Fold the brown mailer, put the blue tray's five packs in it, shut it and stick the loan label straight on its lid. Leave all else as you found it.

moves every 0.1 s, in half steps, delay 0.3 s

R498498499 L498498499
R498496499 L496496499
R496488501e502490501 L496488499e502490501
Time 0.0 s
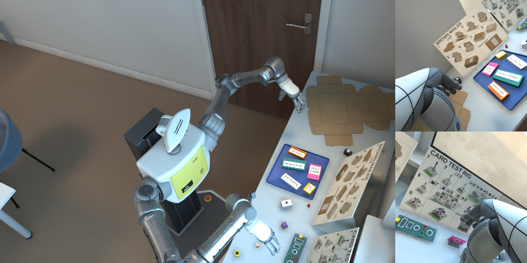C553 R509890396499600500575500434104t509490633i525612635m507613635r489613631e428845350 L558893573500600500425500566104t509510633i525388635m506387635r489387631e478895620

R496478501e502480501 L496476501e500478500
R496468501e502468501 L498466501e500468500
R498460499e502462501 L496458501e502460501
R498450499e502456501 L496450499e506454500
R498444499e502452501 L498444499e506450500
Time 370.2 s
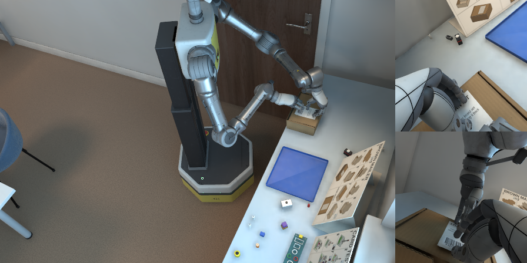C553 R573929598548588505579459455014t516535634i525565636m507566636r489567631e471899538 L590929588463592513428462558031t515472634i525426635m507424636r488426631e538867667

R487488486507496496500 Lm500496502
R473474465517490492500
R471474448524486490500 Lm500496501
R483486445526486489500
R493498444526486491500 Lm500497501
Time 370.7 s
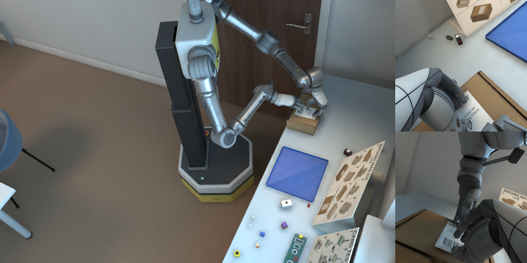C553 R572928596549587509579459455014t516535634i525565636m507566636r489567631e470898536 L591929588463592513428462558030t515472634i525426635m507425636r488426631e538867667

R495502444526484491500
R495502444526484491500 Lm500498501
R495502444526486491500
R501512452519490493500e495460453
R509526463e515470469 Lm500498501
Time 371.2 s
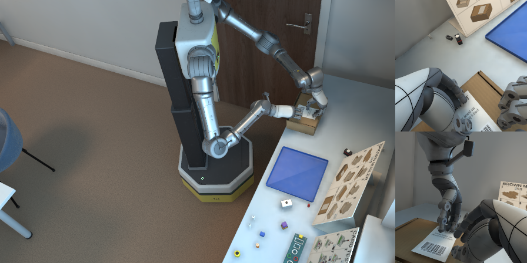C553 R569925582553577534582463456014t516535634i525565636m507566636r489567631e460888515 L591929588463592513428462558030t515472634i525426635m507425636r488426631e538867667

R510530480e523486486 Lm500499501
R506524495e518496497
R499518502e510502503 Lm500499501
R498520501e502506507
R500520500t499496502e502508509 L494506513498500499500
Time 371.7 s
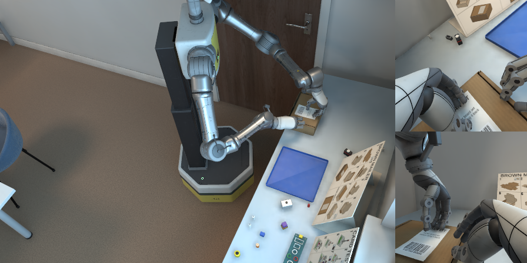C553 R571930573554571545583464457014t516536634i525565636m507566636r489567631e459880504 L591929588463592513428462558030t515472634i525426635m506425636r488426631e538867667

R502516499498500501500t499493503e502508507 L492512527496500499500
Rt498489503e503506505 L481514536496500499500m500499500
Rt498487503m500499500 L469512535
Rt497485503 L458512529499500502500
Rt497484504 L455510526m500497502
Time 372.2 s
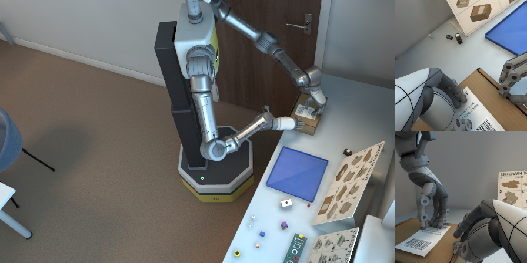C553 R570932574554571546583464458006t518544632i525565636m507566636r489567631e459880504 L589930591464593512427464559029t515472634i525426635m507427635r488426631e538869670

Rt497483504 L452510528
Rt497482504 L452510528499500502500
Rt496480504 L452512528m500496502
Rt496479504 L453512526
Rt496478504 L465510521m500495503r501499501
